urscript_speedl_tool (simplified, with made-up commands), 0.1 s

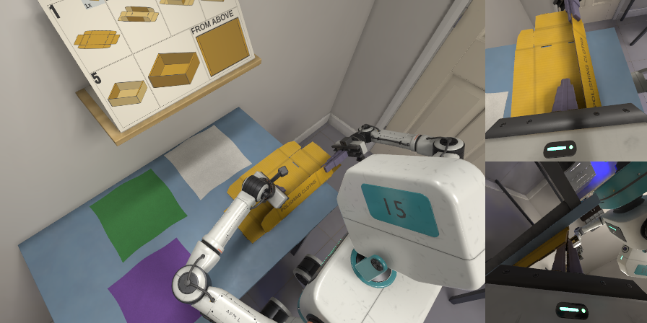R 338 935 580, -76 0 -65, 47 -69 -55, 4. L 164 949 489, 43 81 39, 67 1 -75, 0. Base. Camera 969, 2 84 54, 100 -2 0

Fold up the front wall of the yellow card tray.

right: speedl(in_tool([-0.001, 0.012, -0.001, -0.03, 0.01, -0.18]), a=5)
right: rq_move(241)
left: speedl(in_tool([0.000, 0.000, 0.000, 0.00, 0.00, 0.00]), a=5)
left: rq_move(255)
set_base([0.000, 0.000, 0.00])
